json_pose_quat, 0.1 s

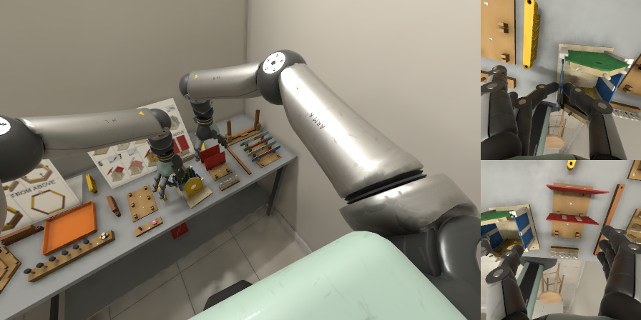R 674 -123 154, -1 0 -100, 34 -94 0, 119, tips 0 -69 145, 23 67 147, 0 67 146, -23 67 146. L 610 51 94, -2 4 -100, 34 -94 -5, 4, tips 0 12 145, 23 -85 142, 0 -10 147, -23 -78 145. Base. Camera 130 -31 681, 62 -27 -74, -39 -92 0
{"right": {"position": [0.674, -0.123, 0.154], "rotation": [0.001, 0.985, 0.175, -0.003], "gripper": 0.119, "thumb": [0.000, -0.069, 0.145], "index": [0.023, 0.067, 0.147], "middle": [0.000, 0.067, 0.146], "ring": [-0.023, 0.067, 0.146]}, "left": {"position": [0.610, 0.051, 0.094], "rotation": [0.022, -0.984, -0.174, 0.007], "gripper": 0.004, "thumb": [0.000, 0.012, 0.145], "index": [0.023, -0.085, 0.142], "middle": [0.000, -0.010, 0.147], "ring": [-0.023, -0.078, 0.145]}, "base": [0.000, 0.000, 0.000]}

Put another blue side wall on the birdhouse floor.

{"right": {"gripper": 0.120, "middle": [0.000, 0.067, 0.147]}, "left": {"position": [0.607, 0.052, 0.126], "rotation": [0.020, -0.980, -0.200, 0.004], "gripper": 0.009, "thumb": [0.000, 0.015, 0.145], "index": [0.023, -0.085, 0.143], "middle": [0.000, -0.013, 0.147]}}
